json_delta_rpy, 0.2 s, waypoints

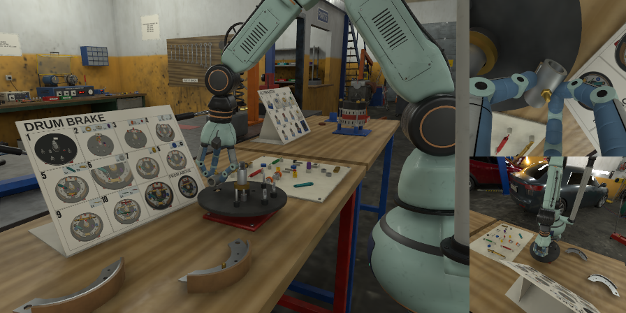R 464 92 86, 12 0 -99, 99 -1 12, 18, tips 0 -21 144, 5 14 143, -5 14 142. Base. Camera -9 787 355, 49 -83 -25, -86 -51 -1

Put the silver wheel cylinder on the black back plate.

{"arm": {"position": {"x": 2.2, "y": -0.2, "z": -0.8}, "rotation": {"roll": 0.1, "pitch": 3.1, "yaw": 0.0}, "grip": 0.22, "thumb": {"thumb_x": 0.0, "thumb_y": 35.5, "thumb_z": -24.2}, "index": {"index_x": -29.0, "index_y": -28.9, "index_z": -35.6}, "middle": {"middle_x": 28.2, "middle_y": -28.5, "middle_z": -34.4}}, "base": {"forward": 0.2, "left": 0.0, "turn_left": 0.0}}
